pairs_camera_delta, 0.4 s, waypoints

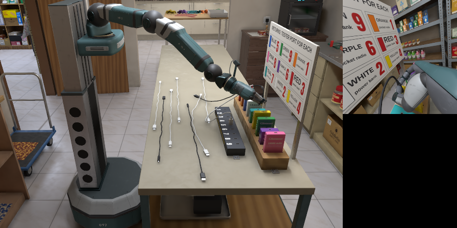R 375 -54 1150, 86 40 32, 14 41 -90, 0, tips 18 36 106, 19 55 108, 6 45 63. Base. Camera 639, -1 -89 -45

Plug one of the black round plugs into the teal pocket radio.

position x=+0 y=+0 z=+4 thumb thumb_x=+1 thumb_y=+5 thumb_z=-2 index index_x=+1 index_y=-5 index_z=-2 middle middle_x=+0 middle_y=+0 middle_z=+1 | base forward=+0 left=+0 turn_left=+0.0
